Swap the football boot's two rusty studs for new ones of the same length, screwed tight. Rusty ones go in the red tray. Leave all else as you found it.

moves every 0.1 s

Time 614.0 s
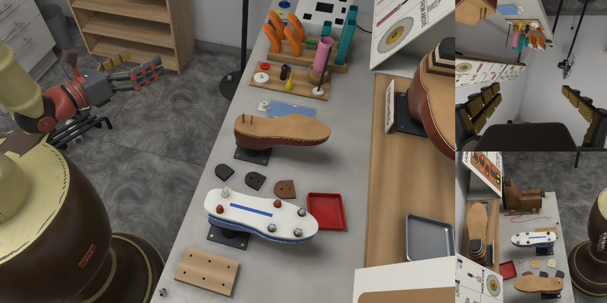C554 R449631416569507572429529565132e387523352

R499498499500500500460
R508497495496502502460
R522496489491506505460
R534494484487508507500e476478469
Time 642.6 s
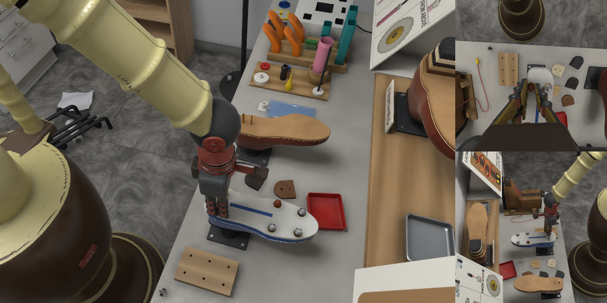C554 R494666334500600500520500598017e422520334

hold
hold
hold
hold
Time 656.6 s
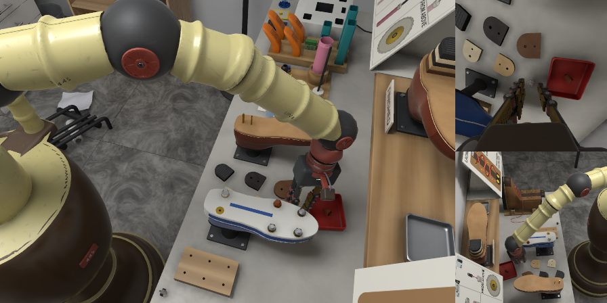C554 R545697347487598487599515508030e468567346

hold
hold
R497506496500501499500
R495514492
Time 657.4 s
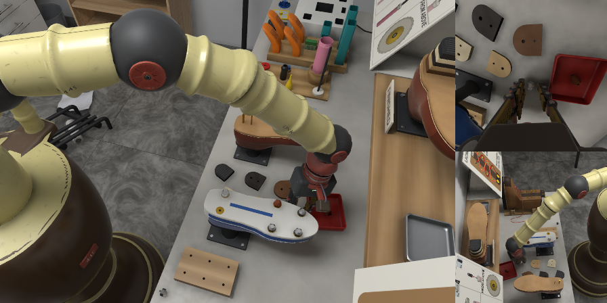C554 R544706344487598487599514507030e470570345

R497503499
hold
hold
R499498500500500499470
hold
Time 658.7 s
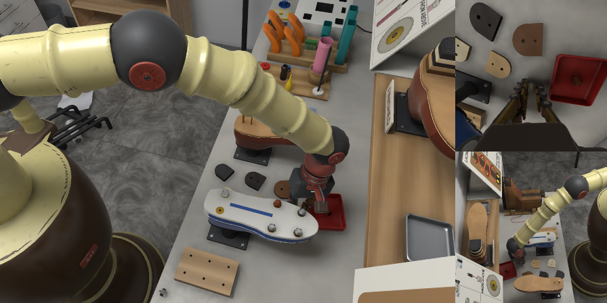C554 R543706344488598487599513507015e470571345

hold
hold
hold
hold
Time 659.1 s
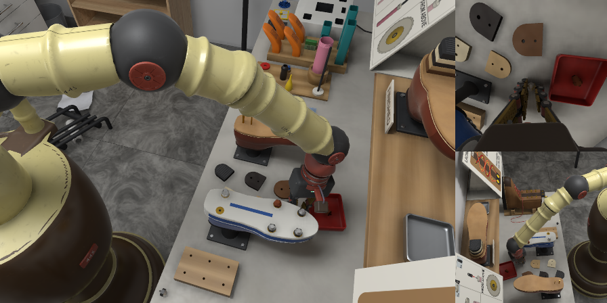C554 R543706344488598487599513507014e470571345

R500483502
R499468505
R494452512501499500500
R484449517501498500500
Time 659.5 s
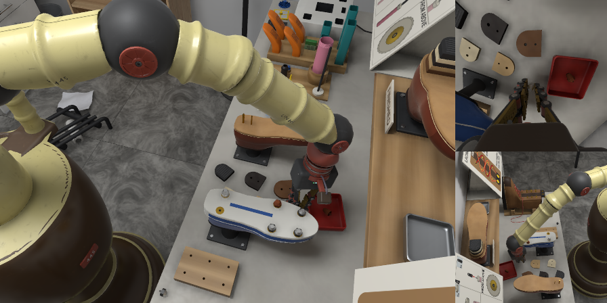C554 R543696347488598487599513508014e467564346

R479446521500498500500
R476447523500498500500
R476448524500497501500
R476449523501497501500
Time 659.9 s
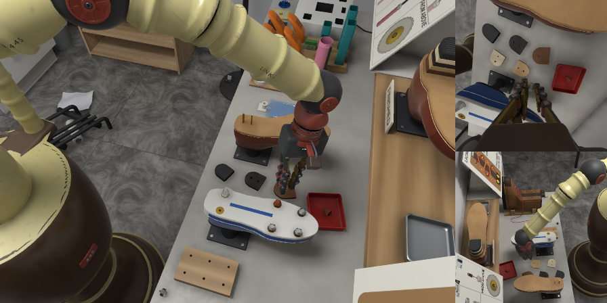C554 R535676356490599487599511511014e455547350

R472450518501497501500
R467453511
R460466494500502500500
R455481476500505501500
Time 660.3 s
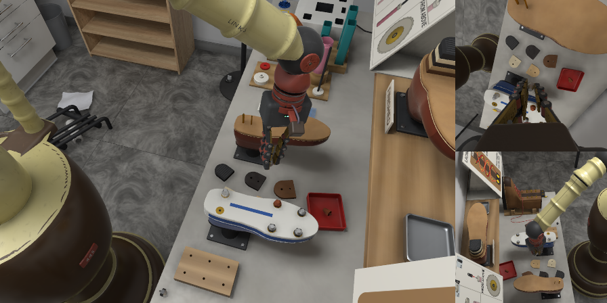C554 R523658360491599487599511513014e441532350

R452494463501508501500
R455498460501509501500
R456501460500509501500
R459502463499509500500
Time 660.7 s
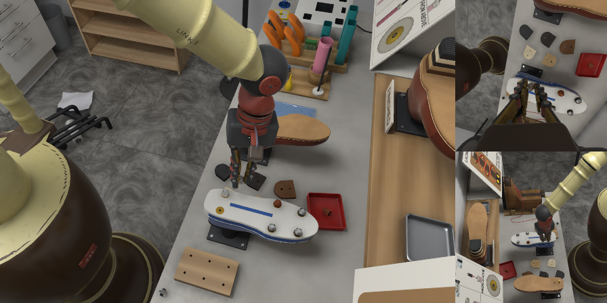C554 R505657345489599490599511502014e429523342

R467506472499507500500
R478508481500505500500
R489507491
hold
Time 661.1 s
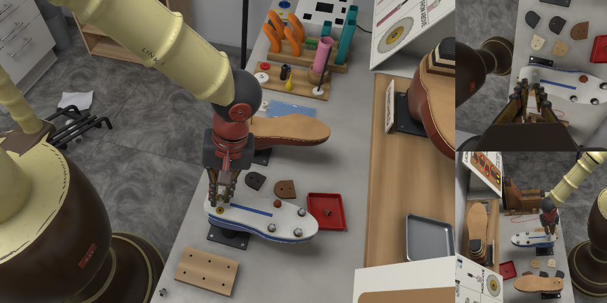C554 R495661337489599491599511494014e424521338

hold
hold
hold
hold
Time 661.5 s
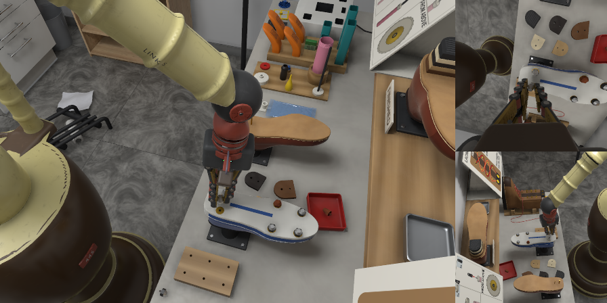C554 R495661337489599490599511494014e424521338

hold
R498502494
R498504489
R498506489
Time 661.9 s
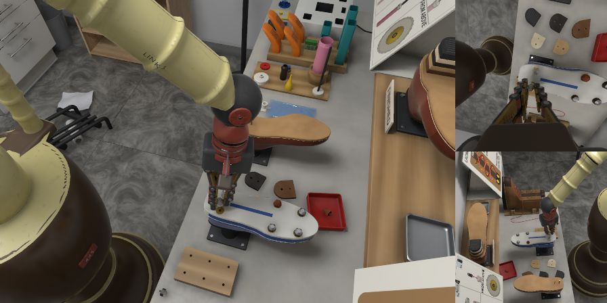C554 R495662335488599491599511494014e425522338

R498505492
R498503496499501500500
R498500499
R499499501
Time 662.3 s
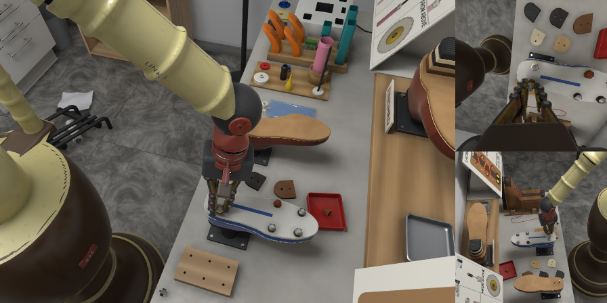C554 R495664333488599490599511493014e426522337

R499500501
R499501500
R498501500
R498500500
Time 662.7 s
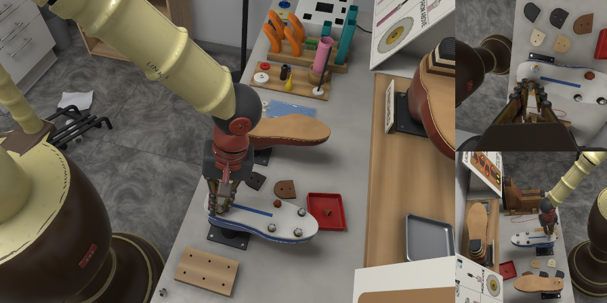C554 R495665334488599490599511493014e426523337

R498500500
R499501500
R499502499
hold
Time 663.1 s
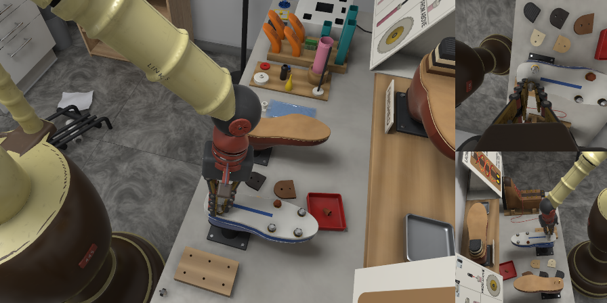C554 R495666334488599490599511493014e427523337

hold
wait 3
R498499499500500500514
hold
hold
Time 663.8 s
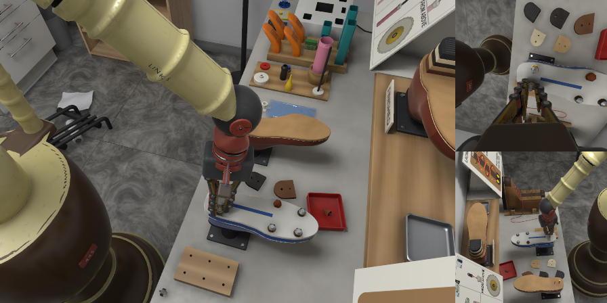C554 R495666334488599490599511493014e427523337

hold
hold
hold
R499498500502500498500
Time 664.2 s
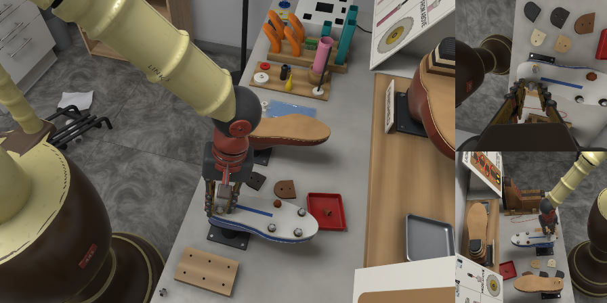C554 R495666334488599490599511493028e427523337

R498498499504500494500
R497498498506500492500
R497497498507500491500
R498498498506500493500
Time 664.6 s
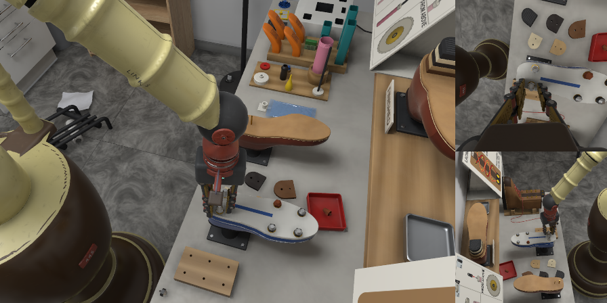C554 R494666333497600497600503494028e422521335

hold
hold
hold
hold
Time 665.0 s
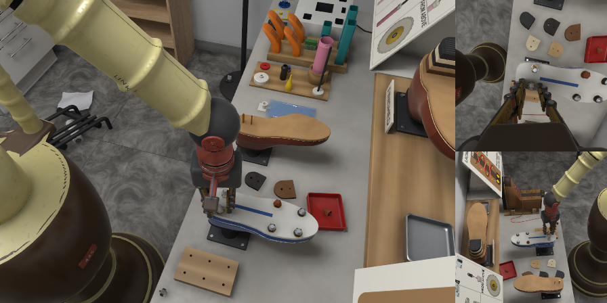C554 R494666333500600500600500494028e421521334

hold
hold
hold
R499499500501481500496
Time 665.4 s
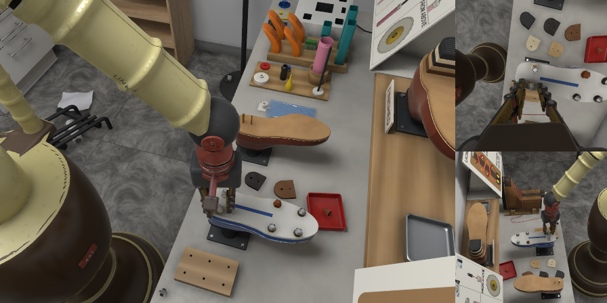C554 R494666333500600500600500494028e421520334

R499499500501462500500
R498499500500451500500
R498499500500451499484
R498499500500451499500
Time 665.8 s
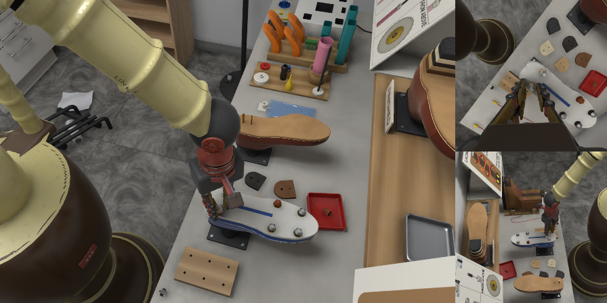C554 R494666333500600501586500551021e421521334

R499499500500455500500
R498499499500470500500
R498499499500489500500
R499499499500505500495
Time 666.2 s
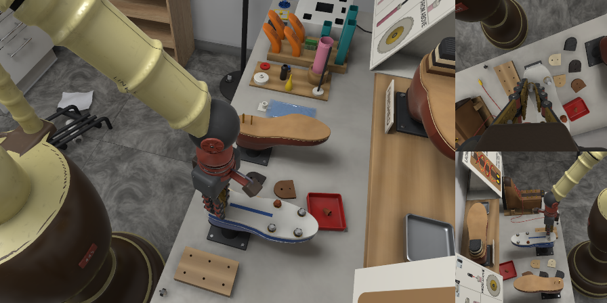C554 R494666334500600501557499582015e421521334

R499500499500517500504
R499500499500533500500
R499500499500547500500
R499500499500554500500
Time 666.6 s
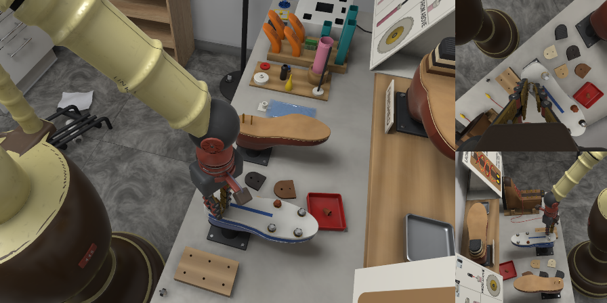C554 R494666334500600501585499553015e421521334

R498500499500555500500
R498500499500555501500
R498500499501556501500
R498500499501556500500
